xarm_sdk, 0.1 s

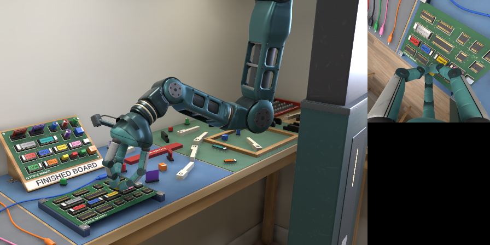R 230 407 67, 6 38 -92, -7 -92 -39, 4, tips 0 -7 150, 9 5 152, -11 6 152. Base. Camera -404 1022 469, 57 -77 -28, -80 -60 2
arm.set_servo_cartesian([229.8, 407.2, 67.3, -157.3, -1.7, -5.3])
arm.set_gripper_position(20)
arm.move_thumb(0.0, -7.4, 150.4)
arm.move_index(9.2, 5.3, 151.9)
arm.move_middle(-10.6, 6.1, 151.6)
base.move(0.0, 0.0, 0.0)

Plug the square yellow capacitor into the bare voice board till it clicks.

arm.set_servo_cartesian([224.6, 413.5, 56.3, -156.1, -0.2, -6.9])
arm.set_gripper_position(0)
arm.move_thumb(0.0, -2.4, 147.9)
arm.move_index(-5.8, 0.3, 142.9)
arm.move_middle(2.5, 1.1, 144.6)
base.move(-0.2, 0.0, 0.0)
